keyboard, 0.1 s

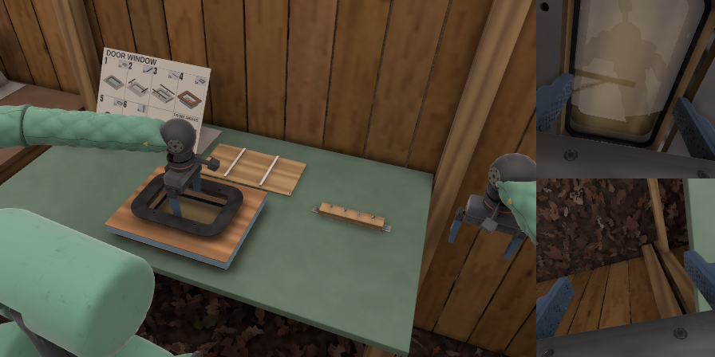R 492 748 661, 0 100 0, -92 0 40, 110. L -214 791 855, 0 100 0, -35 0 -93, 100. Base. Camera 870, 0 64 77, 100 -1 0

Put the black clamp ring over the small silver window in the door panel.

L> f4 z3
